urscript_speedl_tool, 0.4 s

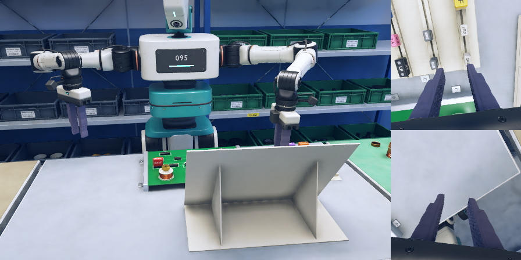R -418 465 1062, 0 100 0, -81 0 58, 40. L 289 514 980, -1 100 0, 14 0 -99, 39. Base. Camera 1423, 0 40 92, 100 0 0

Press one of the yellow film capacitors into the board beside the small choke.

speedl(in_tool([0.000, 0.000, 0.000, 0.00, 0.00, 0.00]), a=5) # right
rq_move(175) # right
speedl(in_tool([0.220, 0.045, 0.000, 0.00, 0.00, 0.00]), a=5) # left
rq_move(178) # left
set_base([0.000, 0.000, 0.000])
